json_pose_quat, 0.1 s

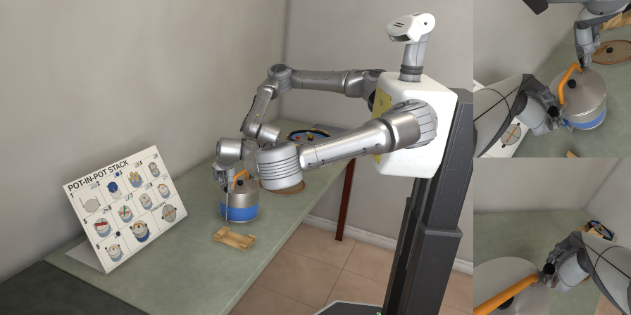R 536 -171 149, 14 1 -99, 12 -99 1, 20, tips 15 31 134, 25 69 135, 6 66 134, -11 44 66. L 615 -11 148, -12 -7 -99, -49 87 0, 21, tips 15 -31 134, 25 -67 135, 7 -70 135, -11 -43 65. Base. Camera 439 1290 822, 10 -92 -39, -99 -13 4
{"right": {"position": [0.536, -0.171, 0.149], "rotation": [0.001, -0.996, -0.058, -0.071], "gripper": 0.020, "thumb": [0.015, 0.031, 0.134], "index": [0.025, 0.069, 0.135], "middle": [0.006, 0.066, 0.134], "ring": [-0.011, 0.044, 0.066]}, "left": {"position": [0.615, -0.011, 0.148], "rotation": [0.068, 0.251, -0.965, 0.016], "gripper": 0.021, "thumb": [0.015, -0.031, 0.134], "index": [0.025, -0.067, 0.135], "middle": [0.007, -0.070, 0.135], "ring": [-0.011, -0.043, 0.065]}, "base": [0.000, 0.000, 0.000]}

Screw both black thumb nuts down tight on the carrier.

{"right": {"position": [0.537, -0.171, 0.149], "gripper": 0.021, "thumb": [0.015, 0.031, 0.133], "index": [0.026, 0.070, 0.135], "middle": [0.006, 0.068, 0.134]}, "left": {"position": [0.617, -0.011, 0.148], "rotation": [0.068, 0.251, -0.965, 0.017], "thumb": [0.016, -0.033, 0.134], "index": [0.025, -0.068, 0.134], "middle": [0.007, -0.072, 0.135], "ring": [-0.011, -0.043, 0.066]}}
